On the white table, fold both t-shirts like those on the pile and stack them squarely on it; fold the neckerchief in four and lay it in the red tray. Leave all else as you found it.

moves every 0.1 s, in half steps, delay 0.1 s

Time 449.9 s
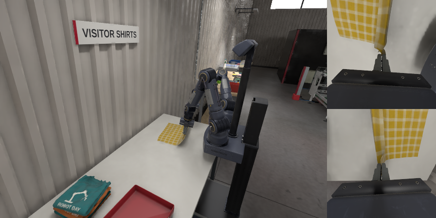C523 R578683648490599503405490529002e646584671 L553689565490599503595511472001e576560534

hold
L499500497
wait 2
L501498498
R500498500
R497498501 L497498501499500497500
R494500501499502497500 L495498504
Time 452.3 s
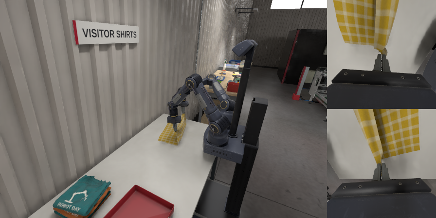C523 R557685659516599496415516550002e620600676 L533689577517598495594483472001e555573537

R467510514500508493500 L472508510497500491500
R468510512501510491500 L473510511497500491500
R469508511499510490500 L474510509498500492500
R469510511499510490500e456538495 L474512509498500492500
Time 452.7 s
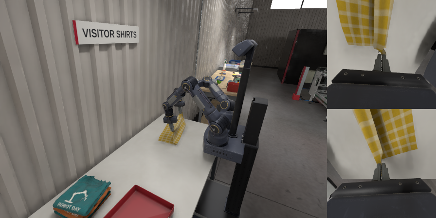C523 R550687662522597493420522555002e611606675 L527692579523597493593476472001e549579541

R473514511501508491500 L477512509498500492500
R473518511501508491500 L479516510497500491500
R474520509501510491500 L477518509497500491500
R474522509501510491500 L478520507498500492500
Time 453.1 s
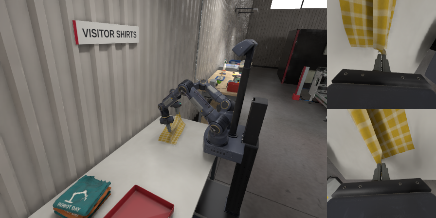C523 R544691665529595492425528561002e603613673 L522695581530595491591469473001e543586544

R474524509502508489500 L481522507498500492500
R477526509502508489500 L481522507498500492500
R479526506501508491500 L483522508498500492500
R484524506500508493500 L487520506499500494500
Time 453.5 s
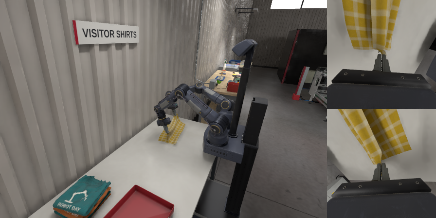C523 R538697667536593490432533566002e594621669 L517701584537592489589462473001e538594547

R485520504501506496500 L491516503499500494500
R488516504501504496500 L492512502
R493512503501504496500 L494510501499500497500
R496508499 L496508499
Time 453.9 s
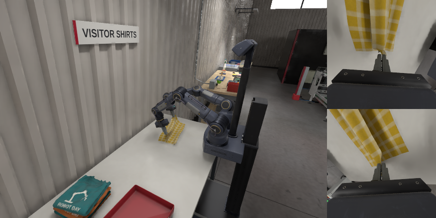C523 R536701668539592489436536568002e589626665 L515703584539591489588460474001e536599548

R500502500
L501500498
hold
R501498498
hold
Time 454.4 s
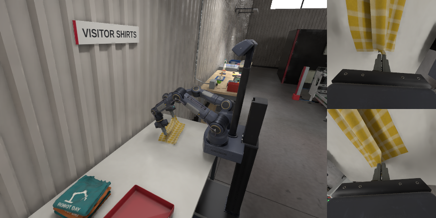C523 R535701668539592489436535568002e588627665 L515704584539591489587459474001e536600549

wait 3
R506494499 L504492498
R509490497501498503500 L507486497
R513486494499496504500 L509478497501500503500
R516482494500496507500 L511472498501500506500
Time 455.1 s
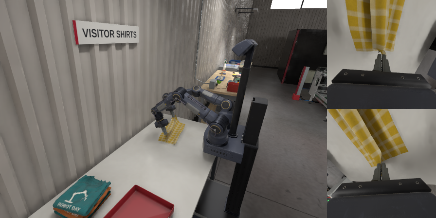C523 R536700668538592489435535567002e591624667 L515702584539591489588460474001e537597548

R520478492500496507500 L513468494502500508500
R523474491501494510500 L517464492503500509500
R526472491501492510500 L523462491503500509500
R527474492501492510500 L526462491503500509500
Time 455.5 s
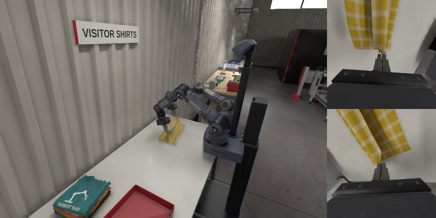C523 R540696667532594491430530565002e598617671 L518695583533594490590466473001e542588544

R527476489499492509500e540476519 L526466491502500508500
R526478491499492512500 L526468491502500508500
R526480491499492512500 L528472490502500511500
R526482491501494510500 L531476489504500512500
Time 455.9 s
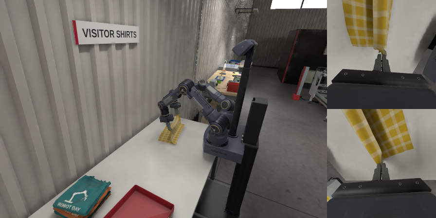C523 R546691665525597493424524560002e607610675 L524688582526596492592472472001e548579541

R524482489501492510500 L532480488504500512500
R523484491502492511500 L535482487504500512500e538466487
R523484491502492511500 L538482487504500512500
R523484491502492511500 L540484486504500515500
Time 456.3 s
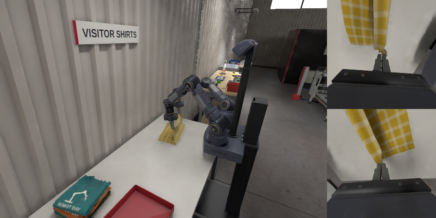C523 R551688663518598495419517556002e615604676 L531685579517598495594482472001e556572537

R523486491501492510500 L542486484504500515500
R524488489501492510500 L542490484503500514500
R527492489502492511500 L539496485504500512500
R527494489502492511500 L538500487503500509500
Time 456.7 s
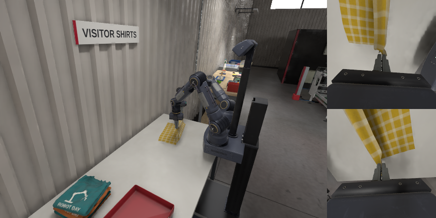C523 R555685661510599497415510551002e623599677 L539682576507600498596493471001e565565533

R528496490502492511500 L536506486503500509500
R529496488502494511500 L535514487502500508500
R530498487503494509500 L534520489502500508500
R532500488503494509500e536486500 L531522489503500507500
